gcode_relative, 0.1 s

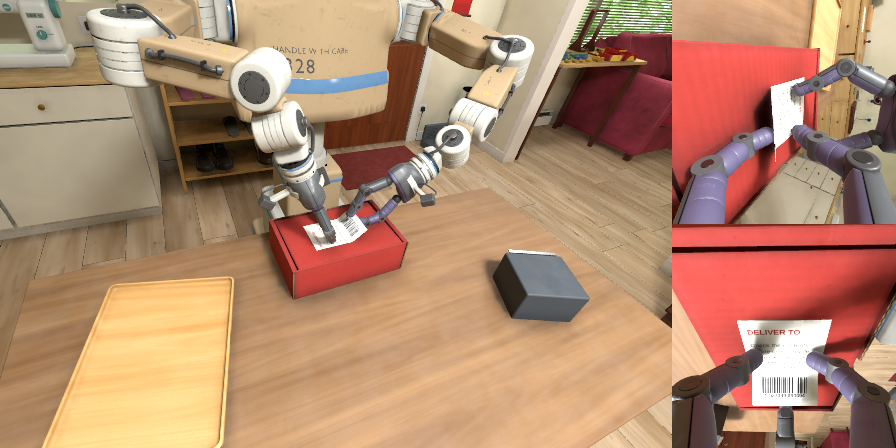R 440 -119 913, 2 38 -93, -100 3 0, 39, tips 0 -27 145, 0 28 146. L 438 -51 927, 1 -84 -55, 1 -55 84, 16, tips 0 17 146, 0 -16 146. Base. Camera 908 -340 1353, -68 36 -64, 39 92 9

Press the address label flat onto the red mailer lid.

T1 G91 G1 X0.6 Y5.7 Z-0.9 A0.0 B0.0 C0.0 S41.1
T2 G91 G1 X0.0 Y0.0 Z0.0 A0.0 B0.0 C0.0 S20.3
